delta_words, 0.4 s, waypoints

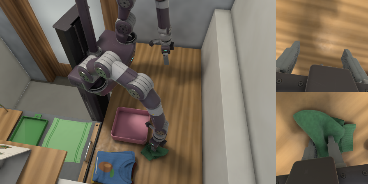R 91 1128 382, -7 99 -11, -65 -13 -75, 26. L 182 954 912, 18 98 -4, -18 -1 -98, 92. Base. Camera 1957, -1 83 56, 100 1 0

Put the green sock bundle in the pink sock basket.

R left 4 down 4 near 3 tipaway 0 close 15 L right 0 B500500500
